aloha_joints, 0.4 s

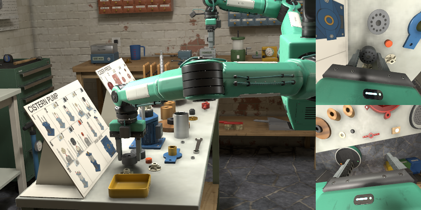R joints 7 115 9 101 -63 100 -167, 432 -545 322, 0 0 -100, 0 -100 0, 110. L joints 99 41 -110 88 -83 76 -44, 653 253 34, 0 0 -100, -100 -1 0, 51. Torso joints 579. Base. Camera 293 1576 521, 19 -96 -23, -98 -18 -4
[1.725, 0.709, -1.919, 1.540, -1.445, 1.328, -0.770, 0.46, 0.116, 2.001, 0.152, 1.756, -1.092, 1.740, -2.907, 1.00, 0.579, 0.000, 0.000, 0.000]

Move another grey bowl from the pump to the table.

[1.703, 0.705, -1.924, 1.534, -1.459, 1.309, -0.769, 0.60, 0.116, 2.001, 0.152, 1.756, -1.092, 1.741, -2.907, 1.00, 0.579, 0.000, 0.000, 0.000]
